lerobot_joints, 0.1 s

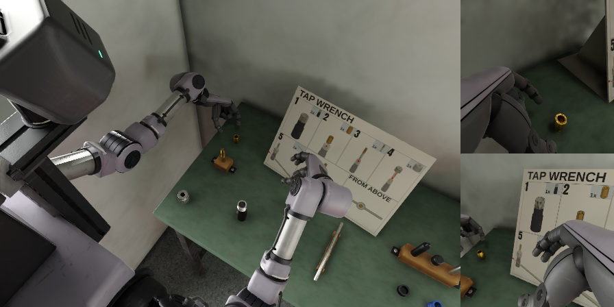R joints 18 13 110 42 -83 24, 560 -201 158, -1 61 -79, 100 3 1, 60, tips 15 9 124, 24 84 126, 5 84 125, -11 40 66, -27 38 59. L joints 47 -4 47 36 -72 -8, 667 83 56, -29 -51 -81, -93 34 11, 37, tips 15 -10 124, 24 -82 126, 5 -44 74, -11 -40 66, -27 -38 60. Torso joints 509. Base. Camera 67 -322 1011, 45 30 -84, 53 -84 -2
{"right_j1.pos": 18.2, "right_j2.pos": 12.6, "right_j3.pos": 109.6, "right_j4.pos": 42.2, "right_j5.pos": -82.7, "right_j6.pos": 24.4, "right_grip.pos": 62, "right_thumb_x.pos": 14.9, "right_thumb_y.pos": 9.4, "right_thumb_z.pos": 124.1, "right_index_x.pos": 23.9, "right_index_y.pos": 84.3, "right_index_z.pos": 125.8, "right_middle_x.pos": 5.0, "right_middle_y.pos": 84.5, "right_middle_z.pos": 125.1, "right_ring_x.pos": -11.3, "right_ring_y.pos": 40.0, "right_ring_z.pos": 66.2, "right_little_x.pos": -27.0, "right_little_y.pos": 37.5, "right_little_z.pos": 59.4, "left_j1.pos": 47.4, "left_j2.pos": -4.2, "left_j3.pos": 47.4, "left_j4.pos": 35.7, "left_j5.pos": -72.4, "left_j6.pos": -7.9, "left_grip.pos": 39, "left_thumb_x.pos": 15.3, "left_thumb_y.pos": -10.4, "left_thumb_z.pos": 124.3, "left_index_x.pos": 23.7, "left_index_y.pos": -81.9, "left_index_z.pos": 125.8, "left_middle_x.pos": 5.0, "left_middle_y.pos": -43.5, "left_middle_z.pos": 74.1, "left_ring_x.pos": -11.3, "left_ring_y.pos": -39.9, "left_ring_z.pos": 66.0, "left_little_x.pos": -27.0, "left_little_y.pos": -37.5, "left_little_z.pos": 59.6, "t1.pos": 508.6, "forward.pos": 0.0, "left.pos": 0.0, "turn_left.pos": 0.0}

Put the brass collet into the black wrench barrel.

{"right_j1.pos": 18.2, "right_j2.pos": 12.6, "right_j3.pos": 109.6, "right_j4.pos": 42.2, "right_j5.pos": -82.7, "right_j6.pos": 24.4, "right_grip.pos": 62, "right_thumb_x.pos": 15.5, "right_thumb_y.pos": 9.1, "right_thumb_z.pos": 124.3, "right_index_x.pos": 23.8, "right_index_y.pos": 84.4, "right_index_z.pos": 125.8, "right_middle_x.pos": 5.0, "right_middle_y.pos": 84.7, "right_middle_z.pos": 125.1, "right_ring_x.pos": -11.3, "right_ring_y.pos": 40.0, "right_ring_z.pos": 66.3, "right_little_x.pos": -27.0, "right_little_y.pos": 37.5, "right_little_z.pos": 60.1, "left_j1.pos": 46.7, "left_j2.pos": -4.9, "left_j3.pos": 47.3, "left_j4.pos": 35.1, "left_j5.pos": -71.4, "left_j6.pos": -8.0, "left_grip.pos": 24, "left_thumb_x.pos": 16.3, "left_thumb_y.pos": -25.4, "left_thumb_z.pos": 123.3, "left_index_x.pos": 22.6, "left_index_y.pos": -67.9, "left_index_z.pos": 123.8, "left_middle_x.pos": 5.0, "left_middle_y.pos": -43.5, "left_middle_z.pos": 72.1, "left_ring_x.pos": -11.3, "left_ring_y.pos": -39.9, "left_ring_z.pos": 64.0, "left_little_x.pos": -27.0, "left_little_y.pos": -37.5, "left_little_z.pos": 58.6, "t1.pos": 508.7, "forward.pos": -0.2, "left.pos": -0.1, "turn_left.pos": 0.0}
